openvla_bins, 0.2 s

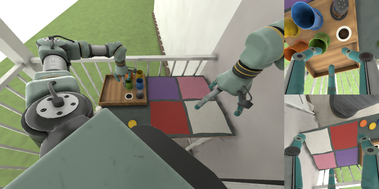R 293 26 432, 0 61 80, -75 -53 40, 142, tips 0 -82 147, 71 41 147, -71 41 147. L -132 -97 776, -1 61 79, 24 77 -59, 60, tips 0 39 147, 32 -19 147, -33 -19 147. Base. Head 41 53. Camera 702, 0 -60 -80

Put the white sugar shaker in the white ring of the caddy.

128 128 128 128 128 128 255 128 128 128 128 128 128 128 128 128 109 147 115 128 129 126 111 128 128 128 128 128 128 128 128 128 128 128 128 128 128
